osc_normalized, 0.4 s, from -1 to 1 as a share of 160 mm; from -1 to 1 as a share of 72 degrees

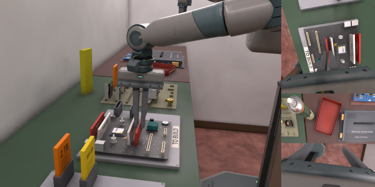R 474 -296 271, 0 0 -100, 0 -100 0, 128. L 460 625 59, 0 1 -100, 99 14 0, 9. Base. Camera 265 1342 411, 25 -91 -33, -96 -27 3

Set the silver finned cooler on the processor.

[0.000, 0.000, 0.000, 0.000, 0.000, 0.000, -1.00, 0.012, -0.073, 0.170, -0.001, 0.001, -0.007, 0.80, 0.000, 0.000, 0.000]
